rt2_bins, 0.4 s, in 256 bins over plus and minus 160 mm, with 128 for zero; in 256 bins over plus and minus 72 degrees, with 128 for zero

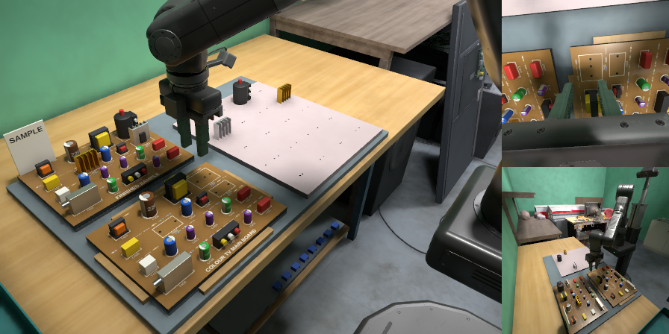R 588 262 868, 0 0 -100, -100 1 0, 34. Camera 112 680 1291, 50 -62 -60, -77 -64 1

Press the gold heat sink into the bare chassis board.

0 143 41 129 128 128 128 176
